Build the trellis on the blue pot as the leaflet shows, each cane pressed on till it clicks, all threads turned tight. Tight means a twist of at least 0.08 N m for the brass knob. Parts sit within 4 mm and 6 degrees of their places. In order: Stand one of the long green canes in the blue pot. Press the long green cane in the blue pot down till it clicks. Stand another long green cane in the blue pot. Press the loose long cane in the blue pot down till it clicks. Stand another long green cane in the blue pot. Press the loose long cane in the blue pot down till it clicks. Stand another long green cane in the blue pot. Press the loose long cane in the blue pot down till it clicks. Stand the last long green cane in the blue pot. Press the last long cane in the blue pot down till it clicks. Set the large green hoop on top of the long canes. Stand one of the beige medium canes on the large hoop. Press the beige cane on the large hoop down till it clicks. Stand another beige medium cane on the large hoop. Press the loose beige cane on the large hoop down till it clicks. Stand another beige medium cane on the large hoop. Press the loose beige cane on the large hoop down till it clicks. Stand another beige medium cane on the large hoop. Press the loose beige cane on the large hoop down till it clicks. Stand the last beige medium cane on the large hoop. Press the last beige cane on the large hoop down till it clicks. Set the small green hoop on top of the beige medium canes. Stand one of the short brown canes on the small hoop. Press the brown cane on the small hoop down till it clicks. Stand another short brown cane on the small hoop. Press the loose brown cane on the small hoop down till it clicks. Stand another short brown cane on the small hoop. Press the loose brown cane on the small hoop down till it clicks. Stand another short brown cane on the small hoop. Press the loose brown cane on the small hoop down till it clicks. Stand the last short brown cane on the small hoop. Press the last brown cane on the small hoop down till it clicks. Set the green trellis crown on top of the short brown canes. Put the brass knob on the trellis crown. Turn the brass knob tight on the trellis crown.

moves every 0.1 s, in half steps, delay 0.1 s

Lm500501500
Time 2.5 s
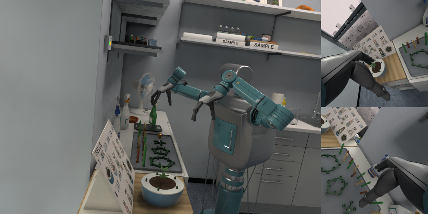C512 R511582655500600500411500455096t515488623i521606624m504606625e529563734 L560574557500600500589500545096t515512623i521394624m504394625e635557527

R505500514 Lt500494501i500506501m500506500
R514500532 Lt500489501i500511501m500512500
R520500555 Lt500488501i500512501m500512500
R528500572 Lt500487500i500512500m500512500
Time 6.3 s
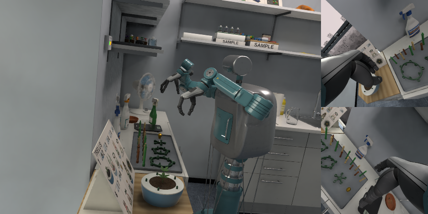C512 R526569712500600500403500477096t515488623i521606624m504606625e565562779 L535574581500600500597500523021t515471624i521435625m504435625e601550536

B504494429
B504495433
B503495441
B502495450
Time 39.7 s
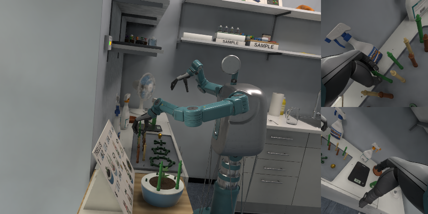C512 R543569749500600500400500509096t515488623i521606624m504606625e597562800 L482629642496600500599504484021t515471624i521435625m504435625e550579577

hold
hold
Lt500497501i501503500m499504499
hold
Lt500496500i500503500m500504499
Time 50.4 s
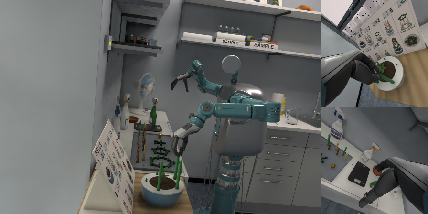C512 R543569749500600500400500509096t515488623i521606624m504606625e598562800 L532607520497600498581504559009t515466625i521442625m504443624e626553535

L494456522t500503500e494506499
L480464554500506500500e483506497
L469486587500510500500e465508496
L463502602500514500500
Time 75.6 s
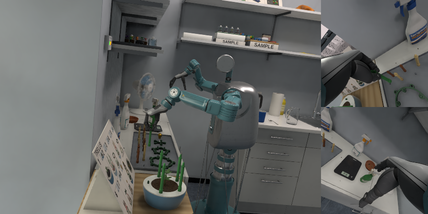C512 R542569778500600500400500509096t515488623i521606624m504606625e596562828 L497604585498600501595501532003t515463625i521443625m504446624e590564567

L487516438498494501500e504494499
L493518463
L497514485
hold
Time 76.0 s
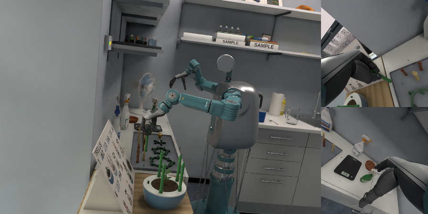C512 R542569778500600500400500509096t515488623i521606624m504606625e596562828 L495607573498600501594502535003t515463625i521443625m504446624e591563566

hold
hold
B499505500
B497517500
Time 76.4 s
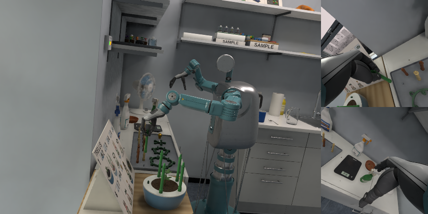C512 R542569778500600500400500509096t515488623i521606624m504606625e596562828 L495607573498600501593502535003t515463625i521443625m504446624e591563567

B495532501
B493544501
B491549501
B492546501
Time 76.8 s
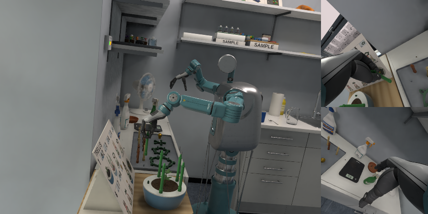C512 R542569766500600500400500509096t515488623i521606624m504606625e597562816 L496607560498600501593502536003t515463625i521443625m504446624e592563554

B494536501
B496521501
L499498506500500500500
hold
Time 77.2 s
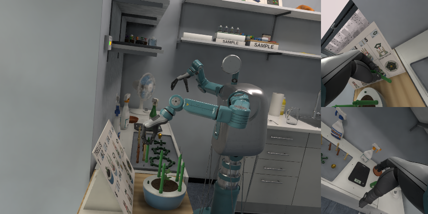C512 R544569747500600500400500508096t515488623i521606624m504606625e598562799 L498607542498600501593502536003t515463625i521443625m504446624e594563537

hold
hold
hold
hold
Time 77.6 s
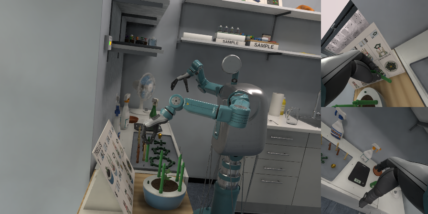C512 R544569749500600500400500508096t515488623i521606624m504606625e598562799 L498607543498600501593502536003t515463625i521443625m504446624e594563538

hold
L502498476500498500500
L507496448500494500500
L510494426500490500500
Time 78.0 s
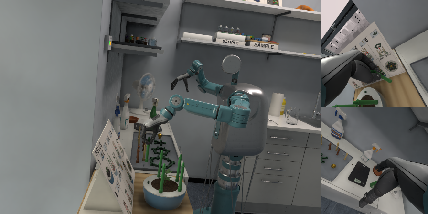C512 R544569749500600500400500508096t515488623i521606624m504606625e598562799 L498607542498600501593502536003t515463625i521443625m504446624e594563537

L511492413500486500500
L511492403500482500500
L511492400500482500500
L512494405500484500500
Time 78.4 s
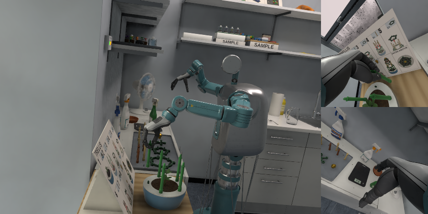C512 R544569749500600500400500508096t515488623i521606624m504606625e598562799 L501605521498600501588502547003t515463625i521443625m504446624e596562537

L511498413500486500500
L507510435499490498500
L503520460499494498500
L503516480
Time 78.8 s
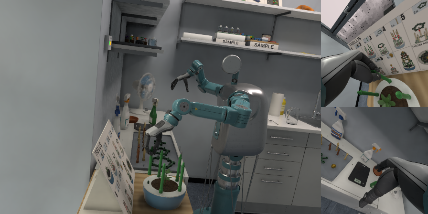C512 R544569749500600500400500508096t515488623i521606624m504606625e598562799 L503606505498600501584501554003t515463625i521443625m504446624e594563538

hold
hold
hold
hold
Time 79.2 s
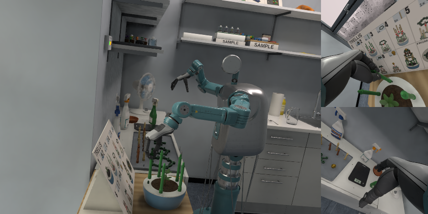C512 R544569749500600500400500508096t515488623i521606624m504606625e598562799 L503607504498600501584501555003t515463625i521443625m504446624e594563538

L498508501500500503500
L498514501498500504500
L500518500498500504500
L500518500
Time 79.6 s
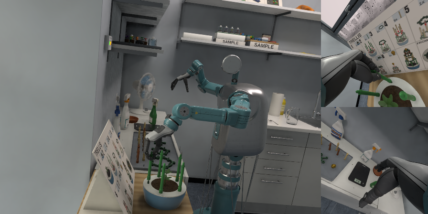C512 R544569749500600500400500508096t515488623i521606624m504606625e598562799 L503609504497600500584503555003t515463625i521443625m504446624e594564537

L500516500
L500514500
L500510500
hold
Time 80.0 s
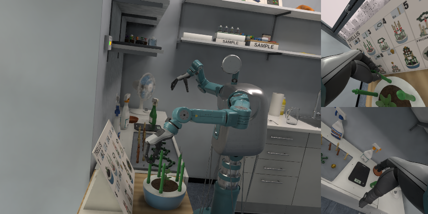C512 R544569749500600500400500508096t515488623i521606624m504606625e598562799 L503613504496600500583504555003t515463625i521443625m504446624e595564537

hold
Lt498498499i500504499m500504498
L500498500t499499500i500501500m500501500
Lt500501500i500499500m500499500
L500496500i500498500m500498500
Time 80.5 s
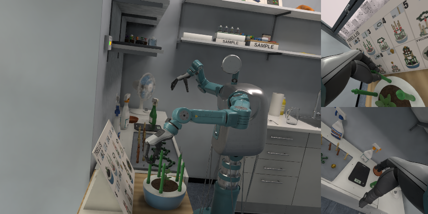C512 R544569749500600500400500508096t515488623i521606624m504606625e598562799 L503613504496600500584503555005t514465626i521444625m504446624e595564537

L500496500t501501500i500497500m500498500
L500496500t500502500i500497500m500497500
L500496500t500506499i500494500m500494500
L500494500t500505499m500494501
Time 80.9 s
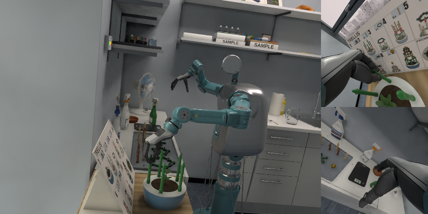C512 R544569749500600500400500508096t515488623i521606624m504606625e598562799 L503612504496600500583503555010t515466625i521440625m504443624e595564537

L499488498497500500500t500503499i500498500m500496501
L499482498496500498500
L500482500t500499500
L500484500
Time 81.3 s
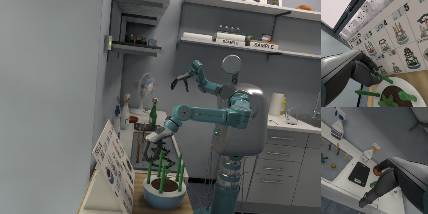C512 R544569749500600500400500508096t515488623i521606624m504606625e598562799 L503609503497600498584504555018t515470624i521437625m504438625e595564537

L500490500
hold
hold
hold
Lt500495500i500505500m500504500
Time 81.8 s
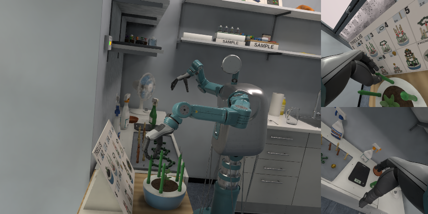C512 R544569749500600500400500508096t515488623i521606624m504606625e598562799 L503607504497600498584504555017t515469625i521437625m504438625e595563537

hold
Lt500495500i500505500m500504500
Lt500495500i500505500m500504500
Lt500495500i500505500m500504500
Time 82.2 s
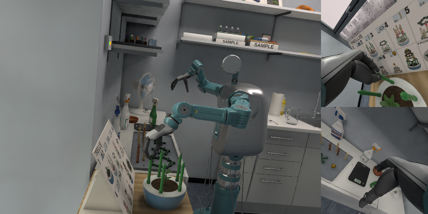C512 R544569749500600500400500508096t515488623i521606624m504606625e598562799 L503607504497600498584504555007t515464625i521442626m504442625e595563537

Lt500495500i500506500m500505500
Lt500499500m501500500
Lt500495498i500503498m500501499
hold
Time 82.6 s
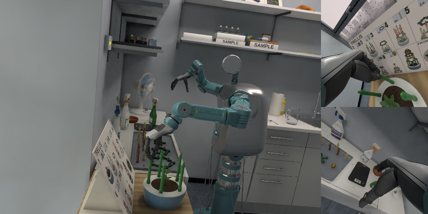C512 R544569749500600500400500508096t515488623i521606624m504606625e598562799 L503607504497600498584504555002t515462625i521447626m504444626e595563537

L500504500t501493498i500503499m500504499
L500508500
L502516499
L502524499
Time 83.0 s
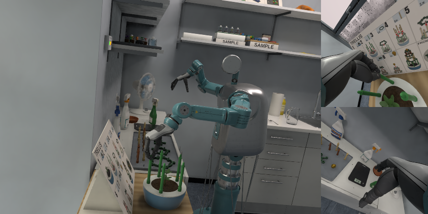C512 R544569749500600500400500508096t515488623i521606624m504606625e598562799 L503608503496600498583504555000t515460624i522448626m504444626e595564537

L502530499
L500534500
L502538499
L503542500
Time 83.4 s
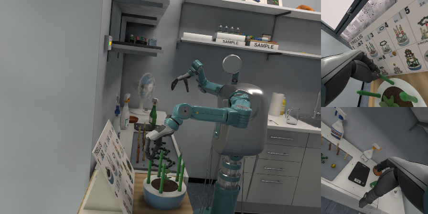C512 R544569750500600500400500508096t515488623i521606624m504606625e598562799 L503608504495600498583506555000t515460624i522448626m504444626e595564537

L502542499
L500538497501500494500
L499526498
L499516498
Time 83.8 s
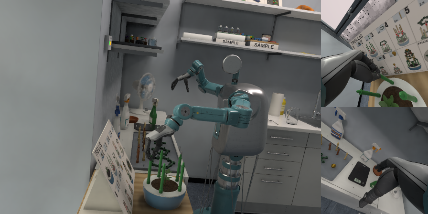C512 R544569750500600500400500508096t515488623i521606624m504606625e598562799 L503608504495600498583506555000t515460624i522448626m504444626e595564537

L499508498
L499504498
hold
hold
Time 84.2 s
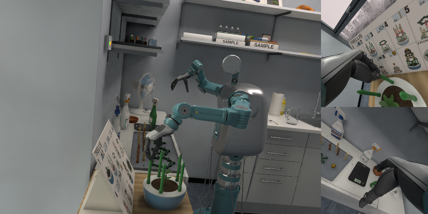C512 R544569749500600500400500508096t515488623i521606624m504606625e598562799 L503608504496600498583504555000t515461625i522448626m504444626e595564537

L499504498t500496499m500502499
L499502498t500499500i500501500m500501500
Lt500501500i500499500m500499500
L499500498t500501500i500498500m500498500
Lt500502500i500497500m500497500
L499498498t500502500i500497500m500497500
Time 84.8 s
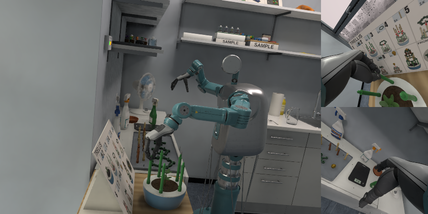C512 R544569749500600500400500508096t515488623i521606624m504606625e598562799 L503608504497600498583504555003t515463625i522447626m504443626e595564537

L500496500t500506500i500492500m500495500
L500490500t500512499i500488500m500491500
L501468504t500513499i500486500m500489499
L501450514500504500500t500509500
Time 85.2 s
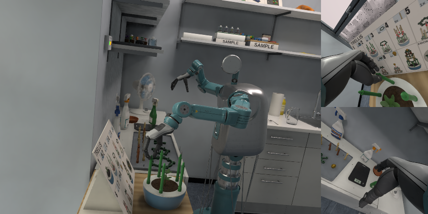C512 R544569749500600500400500508096t515488623i521606624m504606625e598562799 L503605504497600498583504555024t515473624i522435626m504434626e595563537

L505464548500516500500t500504500m500496500
L509490583500528500500
L511516596499534498500
L510530595500538497500
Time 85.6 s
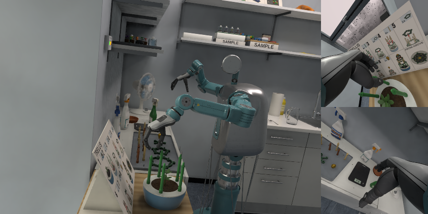C512 R544569749500600500400500508096t515488623i521606624m504606625e598562799 L504600516496600498590504543032t515477624i522430626m504430626e598561536

L509536587502538499500i499500500
L508534578502538499500
L507532574502538499500
L506530572502540499500
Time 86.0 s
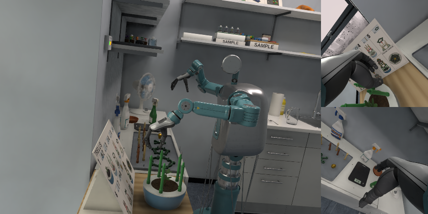C512 R544569749500600500400500508096t515488623i521606624m504606625e598562799 L506608535497600499599503513032t515477624i521430625m504430626e604560535

L506528570502540499500
L507526567500538500500
L507528567499538498500
L507528567500538497500
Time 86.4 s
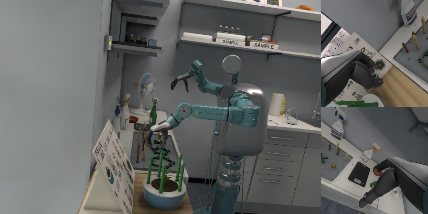C512 R544569749500600500400500508096t515488623i521606624m504606625e598562799 L507613548497600499599503488032t515477624i521430625m504430626e604561535

L507526567502538499500
L507526564502538499500
L507526564500538500500
L507526567500538500500
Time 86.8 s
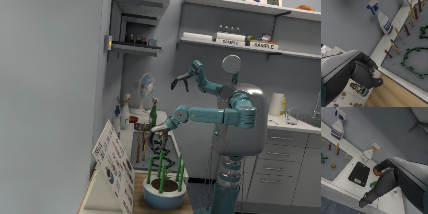C512 R544569749500600500400500508096t515488623i521606624m504606625e598562799 L509620564498600500591502458032t515477624i521430625m504430626e600564536

L505528568499538498500e475510506
L506528570500538497500
L508526571502538499500
L509532573502538499500
